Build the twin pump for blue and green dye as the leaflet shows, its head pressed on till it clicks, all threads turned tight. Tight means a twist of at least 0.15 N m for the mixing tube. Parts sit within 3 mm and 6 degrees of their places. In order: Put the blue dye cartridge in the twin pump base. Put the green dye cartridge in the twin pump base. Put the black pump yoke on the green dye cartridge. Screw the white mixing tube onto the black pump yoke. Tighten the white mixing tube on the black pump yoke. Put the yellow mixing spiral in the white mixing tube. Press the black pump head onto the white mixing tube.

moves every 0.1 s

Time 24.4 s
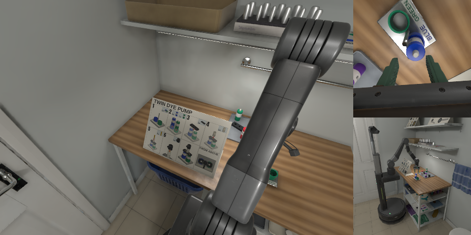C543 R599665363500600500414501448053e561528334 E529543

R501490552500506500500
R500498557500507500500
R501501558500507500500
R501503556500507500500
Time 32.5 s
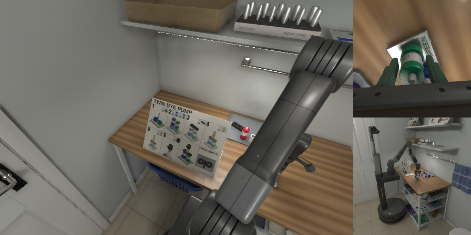C543 R612680350500600500427500431050e576537335 E529543

hold
hold
hold
R499486499
R498471501500500500504
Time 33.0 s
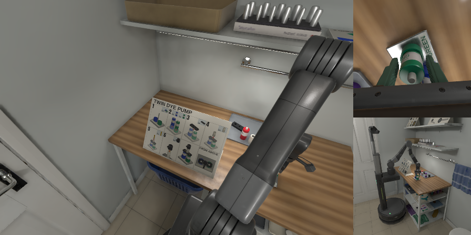C543 R612678350500600500427500431050e575536334 E529543

R494458507
R489455517500501500500
R485463532
R483476544
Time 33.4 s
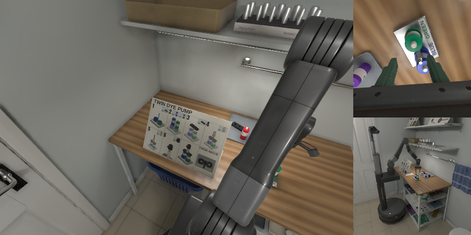C543 R608661358501600500427501432054e564526329 E529543

R486490553
R490500556
R494506557
R495508557
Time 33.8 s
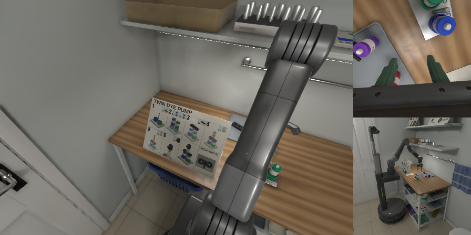C543 R604660382500600499427500432054e560531339 E529543

R495508557
R494507557501501500500
R493506557
R492504557
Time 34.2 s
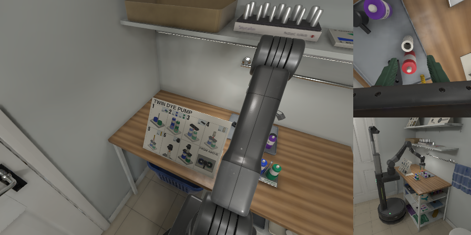C543 R601663407500600500426500433054e558542353 E529543

R491502557
R491500554
R493499543
R495499529
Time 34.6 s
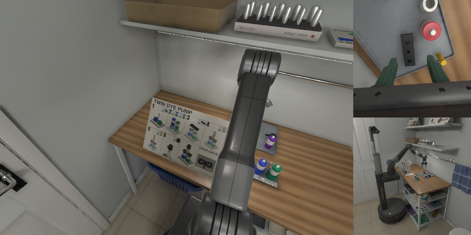C543 R597664430500600500426500433054e556554363 E529543

R497499514
hold
hold
hold
